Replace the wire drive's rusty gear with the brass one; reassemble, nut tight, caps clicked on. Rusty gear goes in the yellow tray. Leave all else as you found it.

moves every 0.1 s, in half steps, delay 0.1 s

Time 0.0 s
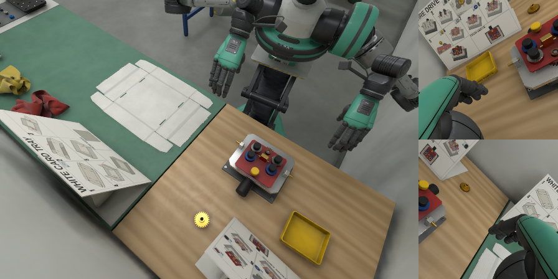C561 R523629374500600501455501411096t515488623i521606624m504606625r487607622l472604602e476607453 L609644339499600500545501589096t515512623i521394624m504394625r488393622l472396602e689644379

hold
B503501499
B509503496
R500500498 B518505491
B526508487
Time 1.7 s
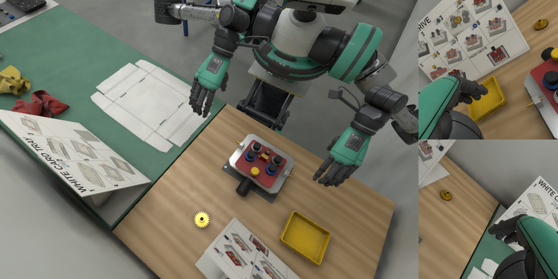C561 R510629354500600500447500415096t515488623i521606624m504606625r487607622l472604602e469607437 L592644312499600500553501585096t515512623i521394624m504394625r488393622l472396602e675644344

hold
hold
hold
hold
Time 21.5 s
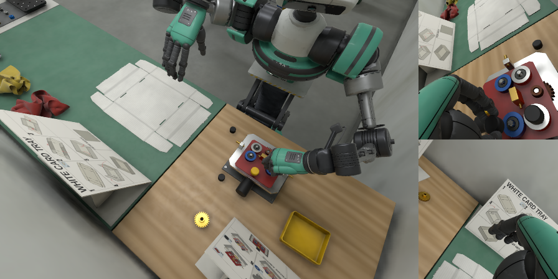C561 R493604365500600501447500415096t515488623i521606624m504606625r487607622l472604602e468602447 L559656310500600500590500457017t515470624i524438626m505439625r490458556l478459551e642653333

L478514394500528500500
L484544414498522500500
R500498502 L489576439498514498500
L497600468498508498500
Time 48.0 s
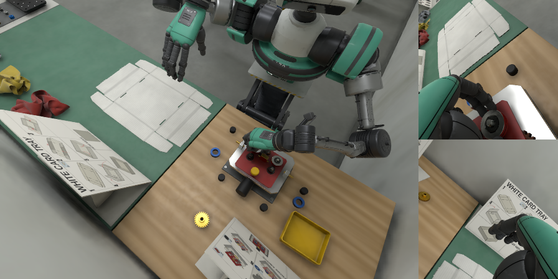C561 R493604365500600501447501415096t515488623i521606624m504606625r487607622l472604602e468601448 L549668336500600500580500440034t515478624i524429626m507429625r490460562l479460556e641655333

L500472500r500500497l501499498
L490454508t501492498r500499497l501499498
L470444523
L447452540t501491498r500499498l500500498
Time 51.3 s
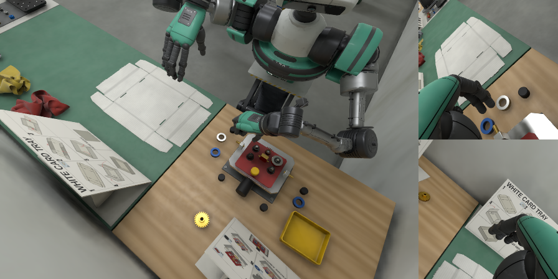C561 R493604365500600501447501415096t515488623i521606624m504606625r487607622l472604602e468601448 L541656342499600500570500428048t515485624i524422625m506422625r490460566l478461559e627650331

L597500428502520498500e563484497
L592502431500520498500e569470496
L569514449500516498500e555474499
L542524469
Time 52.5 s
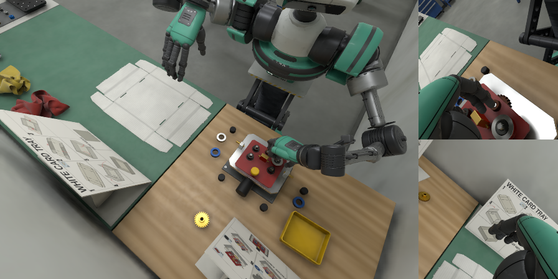C561 R493604365500600501447501415096t515488623i521606624m504606625r487607622l472604602e468601448 L566662323500600500555500416048t515485624i524422625m506422625r490460566l478461559e646646331

L500536500
L500520500t500496500i500505500m500505500
L500508502t500496500i500505500m500505500
Lt500496500i500505500m500505500
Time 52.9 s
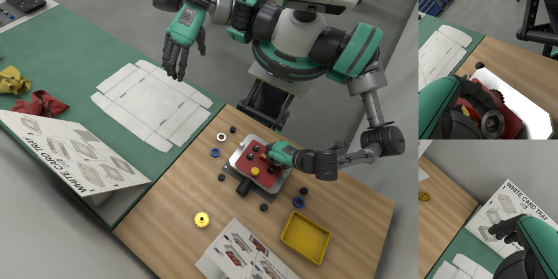C561 R493604365500600501447501415096t515488623i521606624m504606625r487607622l472604602e468601448 L566668323500600500555500416037t515480624i524428625m506428625r490460566l478461559e647649332

Lt500499500i500501500m500501500
Lt500495499i499501499m500501499r500500499
Lt501490498i499503499m500503499r500500497l501500497
Lt501488498i499505499m500505499
Lt501490498m500505499r500500497
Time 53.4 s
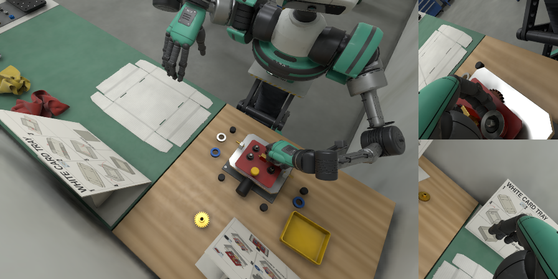C561 R493604365500600501447501415096t515488623i521606624m504606625r487607622l472604602e468601448 L566668323500600500555500416034t515478624i524429625m506429625r490460564l479461558e647649332

Lt501489498i499507499m500506498r500500497l501499497
L500488500r500500497
L500468500r500500497
L498450488500494500500r500500497l500500498
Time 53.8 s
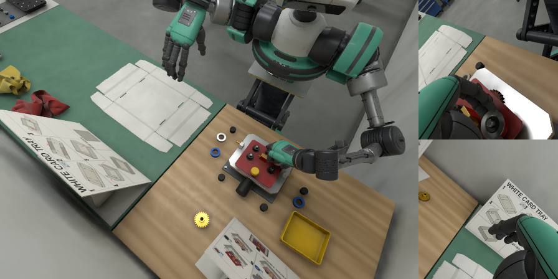C561 R493604365500600501447501415096t515488623i521606624m504606625r487607622l472604602e468601448 L566666323500600500555500416033t515478624i524429625m506429625r490460561l479460554e647649332

L491446467500486500500
L484456444500476500500
L478476423500466500500t500489498r500499498l500499498
L475494411500462500500
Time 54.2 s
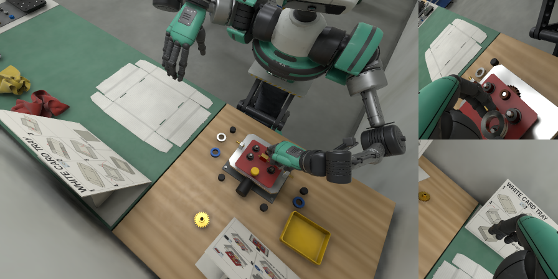C561 R493604365500600501447501415096t515488623i521606624m504606625r487607622l472604602e468601448 L564657316500600500564500423033t515478624i524430625m506430625r490460558l479460553e643645330

L474500407498460500500
L474500407498460500500t501489498r499499499l500499499
L474498407498458500500
L475502411498460500500
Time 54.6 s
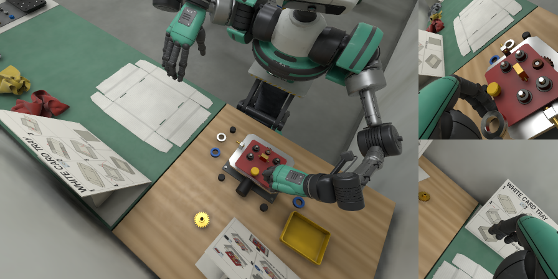C561 R493604365500600501447501415096t515488623i521606624m504606625r487607622l472604602e468601448 L559657297500600501583501444033t515478624i524430625m506430625r490459556l478459551e637642328

L476508417498460498500r500498500e472476494
L480528426498464498500
L483552438496472501500
L489580457496484501500
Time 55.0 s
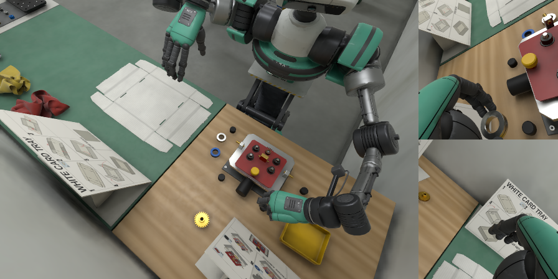C561 R493604365500600501447501415096t515488623i521606624m504606625r487607622l472604602e468601448 L554660281501600501594500467033t515478624i524430625m506430625r490457556l478458551e631637327

L495602478
L498604492498498500500
L502592500
L500566502t501494499i500503499m500503499
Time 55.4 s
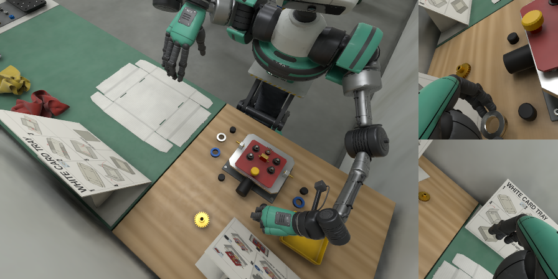C561 R493604365500600501447501415096t515488623i521606624m504606625r487607622l472604602e468601448 L553680277500600501596500472033t515478624i524430625m506430625r490457556l478458551e629643328

L500544502t499500500i500501500m500501500
L500524500t500501500i500499500m500499500
L500510500t500501500i500498500m500498500
Lt500502500i500497500m500497500
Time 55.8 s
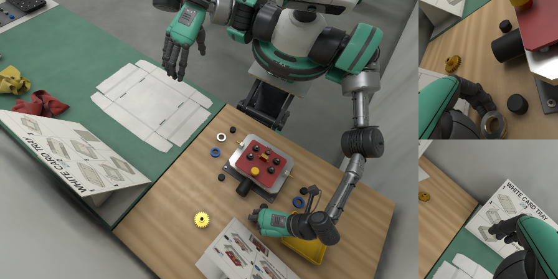C561 R493604365500600501447501415096t515488623i521606624m504606625r487607622l472604602e468601448 L553688277500600500596500472036t514480624i524429625m506429625r490457556l478458551e629647330

Lt500502500i500497500m500497500
Lt501505500i500493500m500495500r500501502l500501503
Lt501506500i500493500r500503504
L500486500i500493500r500502506l501502506
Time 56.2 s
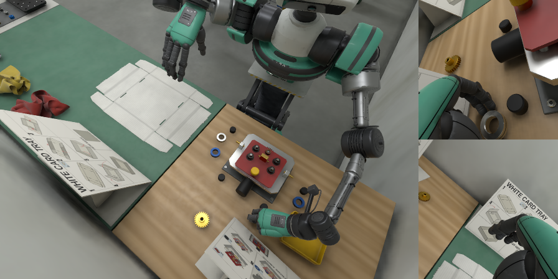C561 R493604365500600501447501415096t515488623i521606624m504606625r487607622l472604602e468601448 L553688277500600500596500472043t515483624i524424625m506424625r490458558l478459552e629647330

L500464502t500498500i500499500m500501500r500501508l501502507
L497432507500506500500t500494500i500504500m500504500
L497408515500512500500t500494500r500500503l500500503e498462488
L494394528500520500500t500495500i500505500m500503500e493456487
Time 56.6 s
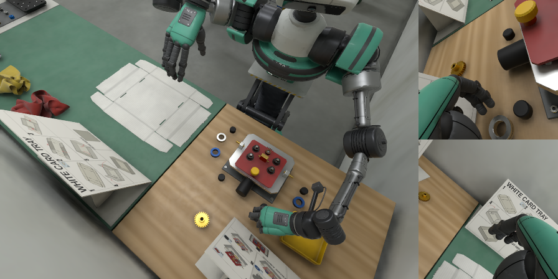C561 R493604365500600501447501415096t515488623i521606624m504606625r487607622l472604602e468601448 L553679278500600500595500470042t515482624i524423625m506426625r490460566l479461559e629645329

L493396536500524500500t499500500i500500501m500500501e489458488
L489414545502530500500t500496499i500502500m500502500r500500499l500500499
L488438548502532500500t500499500i500503500m500501500r500501500l501500500
L490462547502536500500t500496499m500502499r500500499
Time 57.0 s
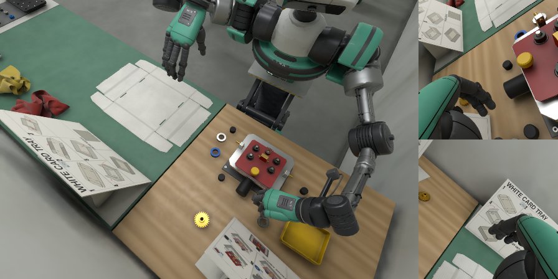C561 R493604365500600501447501415096t515488623i521606624m504606625r487607622l472604602e468601448 L551660285500600500588500453036t515478624i524426626m506428625r490460566l479461559e627638327

L491478543500538500500t500501500i500501500m500501500r500500501
L491488543500540500500m500500501
L489494545502540500500m500499501
L490496547502538500500
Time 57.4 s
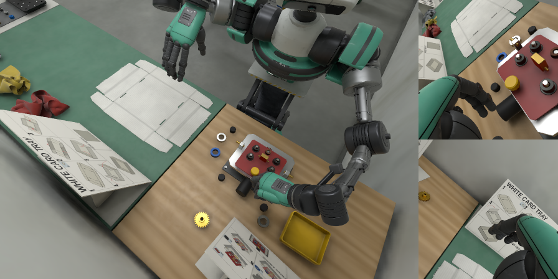C561 R493604365500600501447501415096t515488623i521606624m504606625r487607622l472604602e468601448 L549656294500600500573500431035t515478624i524428625m506428626r490460566l479461560e623636327

L490498549500538500500
L490500551500540500500e486496501
L490500551502540500500e487488499
L490498547502538500500e489482498
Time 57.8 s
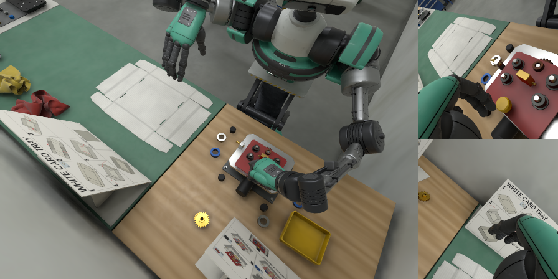C561 R493604365500600501447501415096t515488623i521606624m504606625r487607622l472604602e468601448 L547656304500600500551500414036t515478624i524428625m506428626r490460566l479461560e619636327

L489500545502536500500e488484501
L493510534500526500500e496488499
L496520521500514500500e504492499
L500518508500506500500e506496499
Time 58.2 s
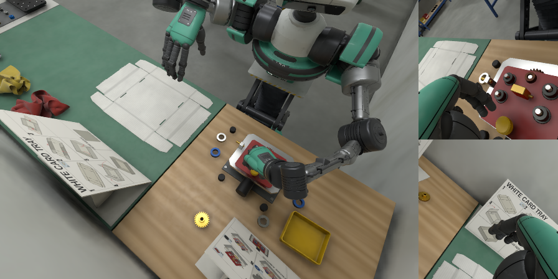C561 R493604365500600501447501415096t515488623i521606624m504606625r487607622l472604602e468601448 L545657312500600500532500405036t515478624i524428625m506428626r490460566l479461560e617633327

L500508502
hold
hold
hold
L500514502
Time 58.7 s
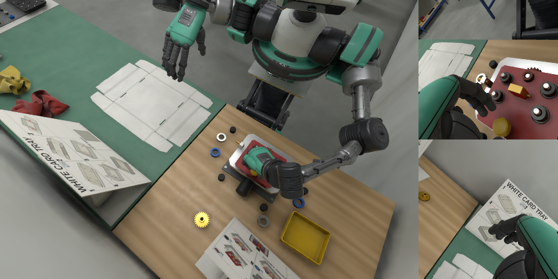C561 R493604365500600501447501415096t515488623i521606624m504606625r487607622l472604602e468601448 L545659313500600500530500405036t515478624i524428625m506428626r490460566l479461560e618632327

L500530502t500498501i500503500m500504500
L500536500t500496501i500505500m500506500
L500528500t500496500i500505500m500506499
Lt500494500i500505500m500506500
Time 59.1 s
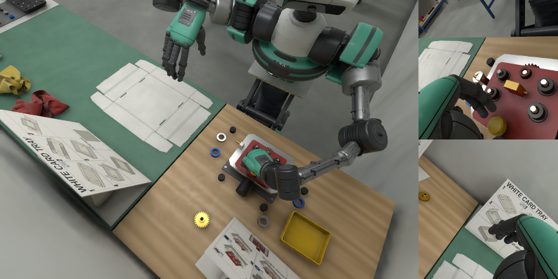C561 R493604365500600501447501415096t515488623i521606624m504606625r487607622l472604602e468601448 L545664313500600500530500405031t515477625i524430625m506431626r490460566l479461560e619634327

L500504502t500494500i500505500m500506500
Li500503500m500500499
Lt500496499m500503498
Lt501487496i499506498m500507497r500500497l500500498
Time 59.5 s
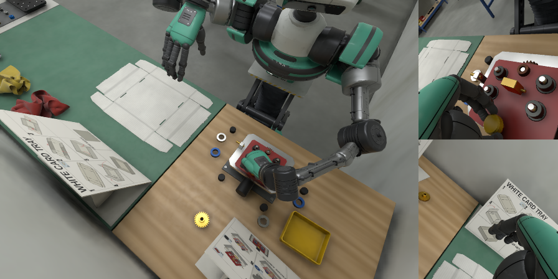C561 R493604365500600501447501415096t515488623i521606624m504606625r487607622l472604602e468601448 L545666313500600500530500405023t515472625i524434626m506435626r490460566l479461560e619635327

Lt502480493i498510497m499511496l500500497
Lt502478492i498512496m499512495r500500497
Lt503478492i498512496m499513495r500500497l501500497
Lr500500497
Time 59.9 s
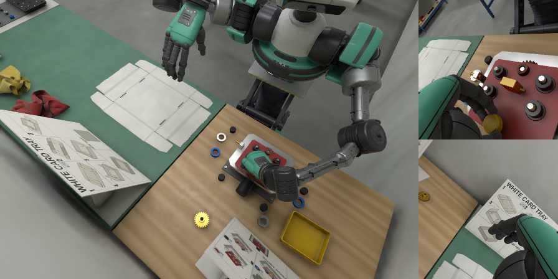C561 R493604365500600501447501415096t515488623i521606624m504606625r487607622l472604602e468601448 L545666313500600500530500405020t515470624i524435625m506436625r490460563l479461557e619635327

Lm500512496r500500497l501500498
Lt502478493r500500497l500500498
hold
Lr500499497l500500498
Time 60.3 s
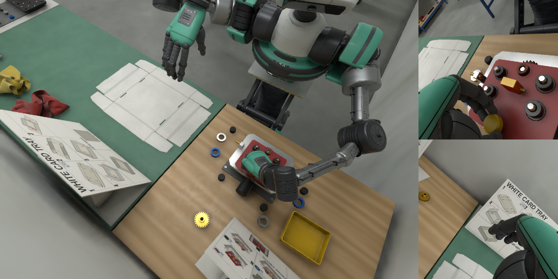C561 R493604365500600501447501415096t515488623i521606624m504606625r487607622l472604602e468601448 L545666313500600500530500405020t515471624i524436625m506436625r490460560l479461554e619635327

hold
hold
L502498500500462500500r499499499l500499499
L502498500500424500500
L502498500500404500500e596516498
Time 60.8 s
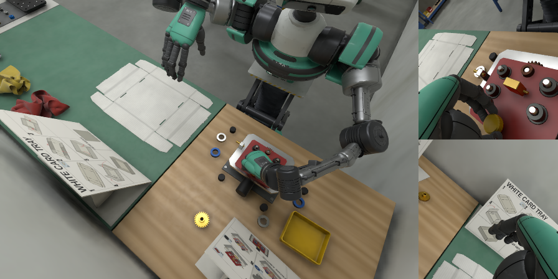C561 R493604365500600501447501415096t515488623i521606624m504606625r487607622l472604602e468601448 L545666313500600500545500411020t515471624i524436625m506436625r490459557l479460552e621636327

L502498500500402500500r500499499l500499499
L502498500500402500500
L502498500500402502500
L502498500500404502500
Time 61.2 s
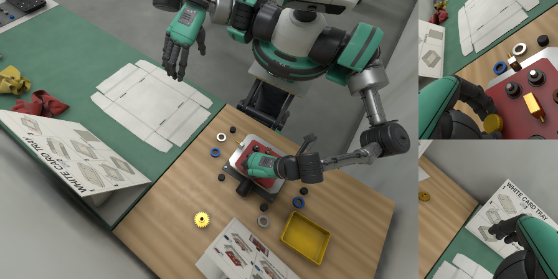C561 R493604365500600501447501415096t515488623i521606624m504606625r487607622l472604602e468601448 L545666313501600500591499458020t515471624i524436625m506436625r490458556l478459551e639639327

L502498502500404500500
L500498502500404500500
L500498502498410500500t501483495i499509498m500509497r500499500l500499500e518486500
L500498502498442500500t500494498i500503499m500503499l500499500
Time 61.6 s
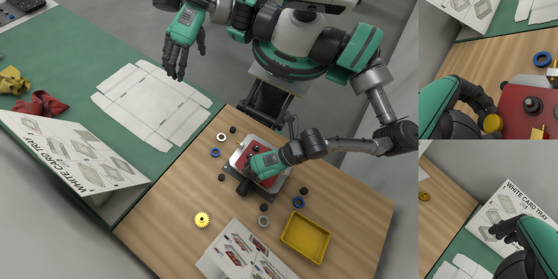C561 R493604365500600501447501415096t515488623i521606624m504606625r487607622l472604602e468601448 L545666313500600501597500523020t515471624i524436625m506436625r490458556l478459551e650638329

L500498500500480500500t500501500i500499500m500499500r500501500l500501500
L500498500i499498500r500501500l500501500
Lt501501500i499498500m500498500
Lt500501500i500498500m500498500
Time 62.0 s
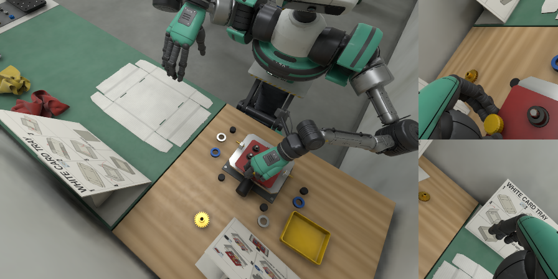C561 R493604365500600501447501415096t515488623i521606624m504606625r487607622l472604602e468601448 L545665313500600500592500539024t515473625i524433626m506434626r490459556l478459551e650637329

Lt500505500i500495500m500494500r500500501l501500501
Lt500505500i500495500r500500504l501502503
Li500497500r500501504l501501505
Lr500501506
L484500501l500500502
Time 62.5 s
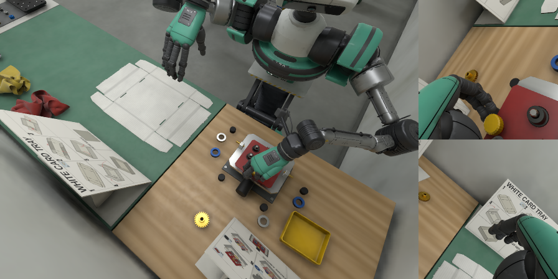C561 R493604365500600501447501415096t515488623i521606624m504606625r487607622l472604602e468601448 L545665313500600500592500538034t515478625i524428626m506429626r490459559l479461554e650637329

L464502504r500500504l500500502
L458504503
L465502499r500500502l500500502
L474500491t501490499l500500502
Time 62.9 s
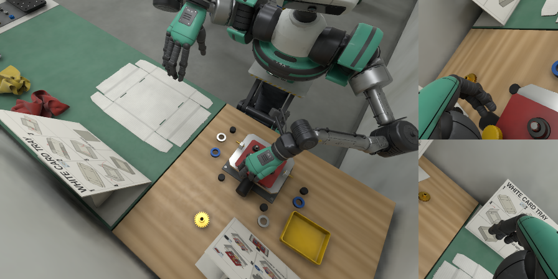C561 R493604365500600501447501415096t515488623i521606624m504606625r487607622l472604602e468601448 L540666314500600501592500538043t514487625i524428626m506428626r490460564l478461557e645637328

L478500484t500486499
L485502477t498483498
L494502471t494483498
L506500470t491486498
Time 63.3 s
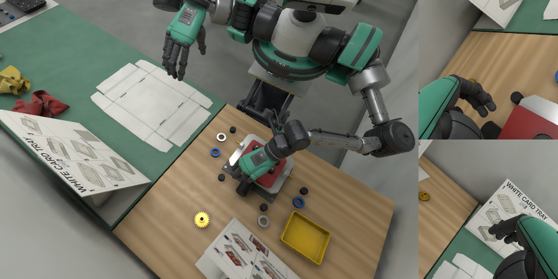C561 R493604366500600501447500415096t515488623i521606624m504606625r487607622l472604602e468601448 L536666313500600501592500538039t523483625i524428626m506428626r490460566l478461559e641638327

L515500474t489495499
L523502485t491502500
L525500495t495505501
L522500506t497508502
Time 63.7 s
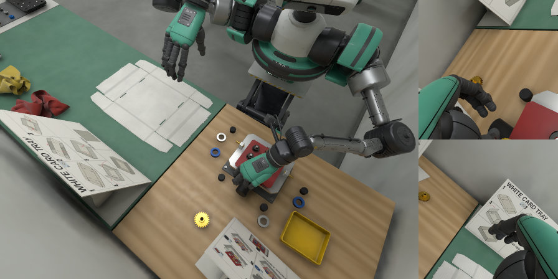C561 R493604365500600501447501415096t515488623i521606624m504606625r487607622l472604602e468601448 L537666308500600500592500539023t513467622i524428626m506428626r490460566l478461559e642638327

L517500515t500511502
L512500520t502513502
L507500525t505514502
L497500525t508511502
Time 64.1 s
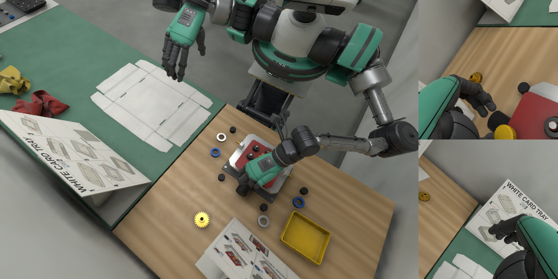C561 R493604365500600501447501415096t515488623i521606624m504606625r487607622l472604602e468601447 L541666309500600500592500538029t507472623i524428626m506428626r490460566l478461559e646638328

L487500525t510507502
L479498519t512501501
L476498511t512495501
L475500499t510490500
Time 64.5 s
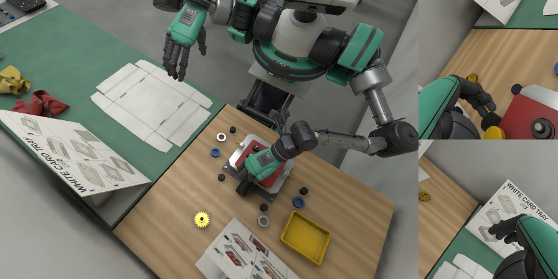C561 R493604365500600501447501415096t515488623i521606624m504606625r487607622l472604602e468601448 L540666313500600500592500538046t511490625i524428626m506428626r490460566l478461559e645638328

L477500489t505487499
L486500481t501485499
L493498475t497486499
L505498474t495489499
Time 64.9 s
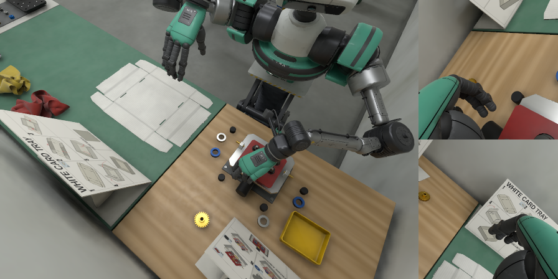C561 R493604365500600501447501415096t515488623i521606624m504606625r487607622l472604602e468601448 L536666312500600501592500538040t525483625i524428626m506428626r490460566l478461559e641638327

L513500475t490493499
L521502481t488499499
L526502488t488505501e525492503
L531502500t489510502
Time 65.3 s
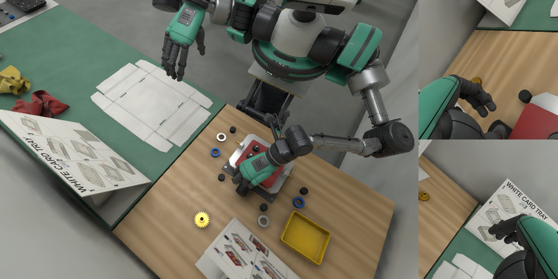C561 R492604365500600501447501415096t515488623i521606624m504606625r487607622l472604602e468601448 L537665308500600500592500539022t522465622i524428626m506428626r490460566l478461559e641638327

L531502510t491515503
L532504526t495518503
L528502537t500517502
L519498531t504510501
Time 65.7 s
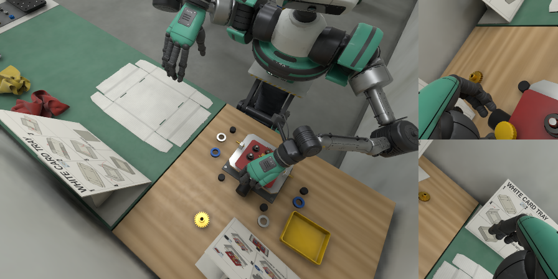C561 R493604365500600501447501415096t515488623i521606624m504606625r487607622l472604602e468601448 L543666309500600500592500539031t508474623i524428626m506428626r490460566l478461559e647637328

L509498514t505500501
Lt505496500
hold
hold
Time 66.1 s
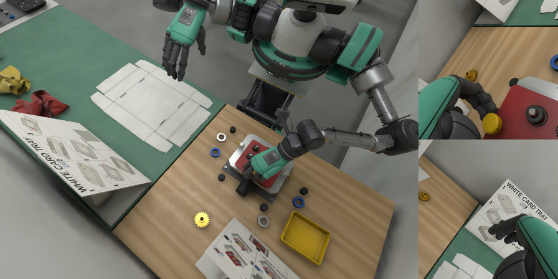C561 R493604365500600501447501415096t515488623i521606624m504606625r487607622l472604602e468601448 L545666313500600500592500538038t513481625i524428626m506428626r490460566l478461559e650637329

L480498500
L462498502
L457498501
L467500499t501495500
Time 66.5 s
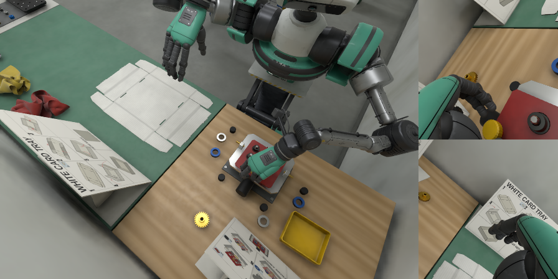C561 R493604365500600501447501415096t515488623i521606624m504606625r487607622l472604602e468601448 L542665313500600500592500538039t514483625i524428626m506428626r490460566l478461559e647637328

L474500491t502489500
L478500484t500484499
L485502477t498481499
L496502470t494480498
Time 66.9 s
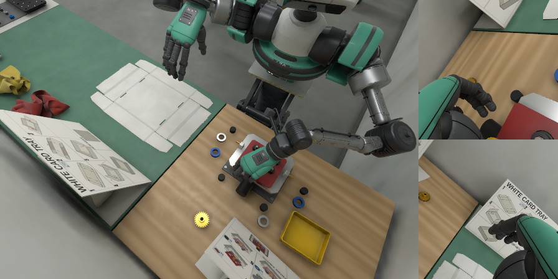C561 R493603366500600500447500415096t515488623i521606624m504606625r487607622l472604602e468601448 L537665313500600501592499538046t521489625i524428626m506428626r490460566l478461559e641638327

L508502470t491486498
L517502476t489495498
L522502487t493502499
L524500497t496505500
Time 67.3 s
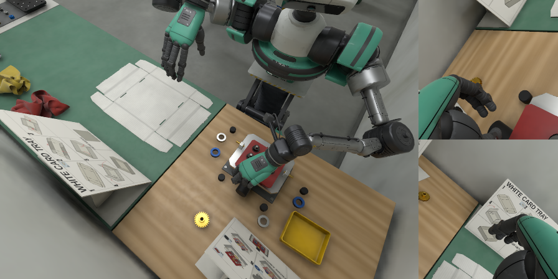C561 R492604365500600501447501415096t515488623i521606624m504606625r487607622l472604602e468601448 L537665308500600500592500539023t515467623i524428626m506428626r490460566l478461559e641638327

L520498508t498508501
L517500515t500510502
L510500520t503513503
L505500525t505514503
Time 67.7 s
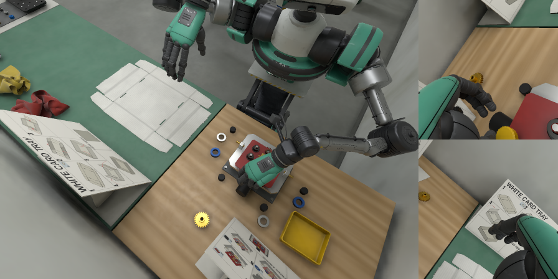C561 R493604365500600501447501415096t515488623i521606624m504606625r487607622l472604602e468601448 L541665308500600500592500539025t508468622i524428626m506428626r490460566l478461559e645638328

L496500528t508512503
L487500525t511508502
L477500517t514502501
L473500508t513495500
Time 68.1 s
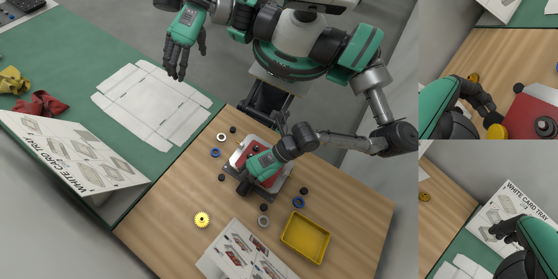C561 R493604365500600501447501415096t515488623i521606624m504606625r487607622l472604602e468601448 L541665312500600500592500538044t508487625i524428626m506428626r490460566l478461559e645638328

L475500497t509490500
L481498488t504486499
L488498480t499485499
L497498474t497485499e495492497
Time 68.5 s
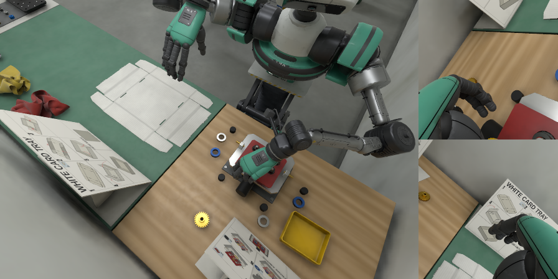C561 R493604365500600501447501415096t515488623i521606624m504606625r487607622l472604602e468601448 L537665313500600501592500538044t524488625i524428626m506428626r490460566l478461559e641638328

L505500474t495488499
L515502474t492494499
L523502483t490500500
L527502490t487505501
